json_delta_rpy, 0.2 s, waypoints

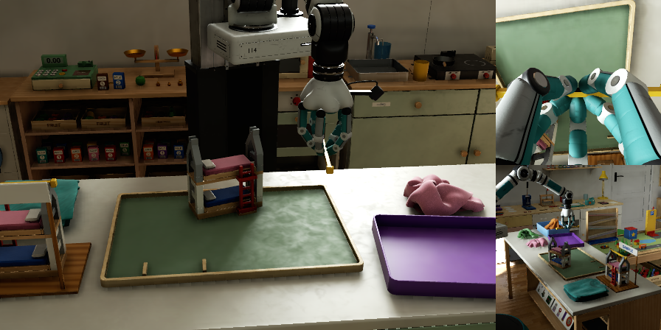R 691 -130 227, 0 0 -100, 18 -98 0, 9, tips 0 -15 146, 14 -5 145, 6 12 145, -5 6 142, -15 -3 145. Base. Camera 1607 -716 703, -82 37 -43, 41 91 0

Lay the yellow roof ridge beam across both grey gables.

{"arm": {"position": {"x": -49.2, "y": -29.4, "z": 10.0}, "rotation": {"roll": 0.0, "pitch": 0.1, "yaw": -14.9}, "grip": 0.00, "thumb": {"thumb_x": -1.0, "thumb_y": 8.1, "thumb_z": -4.3}, "index": {"index_x": -8.2, "index_y": 7.1, "index_z": -5.3}, "middle": {"middle_x": 2.9, "middle_y": -9.9, "middle_z": -3.2}, "ring": {"ring_x": 1.6, "ring_y": -1.2, "ring_z": -1.6}, "little": {"little_x": 9.0, "little_y": -6.7, "little_z": -3.8}}}
